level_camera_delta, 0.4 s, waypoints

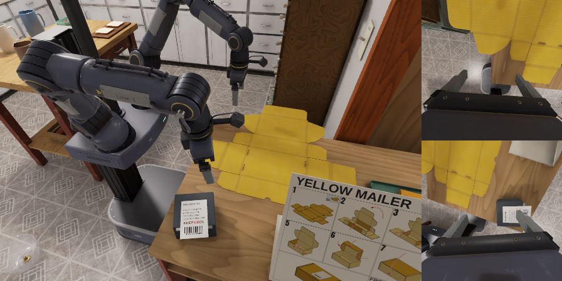R -31 479 419, 10 98 16, 8 15 -99, 110. L 84 565 840, 0 100 0, -28 0 -96, 110. Base. Camera 710, -4 70 71, 100 5 0

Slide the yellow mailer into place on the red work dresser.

R547446521483517489500 L500500500 B500500500
